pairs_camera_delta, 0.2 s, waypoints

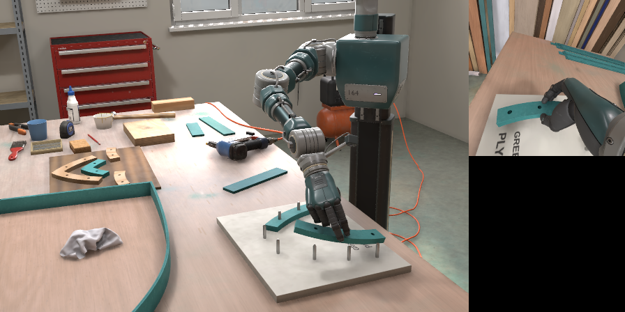R 246 167 1302, 37 91 19, -12 25 -96, 25, tips 10 29 123, 22 62 123, 6 76 126, -10 43 56, -22 41 51. Base. Camera 684, -4 -95 -32

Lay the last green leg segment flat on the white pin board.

position x=+2 y=+1 z=+4 rotation rx=-1.6 ry=+9.0 rz=-1.8 grip=-16 thumb thumb_x=+14 thumb_y=+26 thumb_z=-8 index index_x=+0 index_y=-4 index_z=-1 middle middle_x=-1 middle_y=-20 middle_z=-7 ring ring_x=+0 ring_y=+0 ring_z=+0 little little_x=+0 little_y=+0 little_z=+0 | base forward=+0 left=+0 turn_left=+0.0
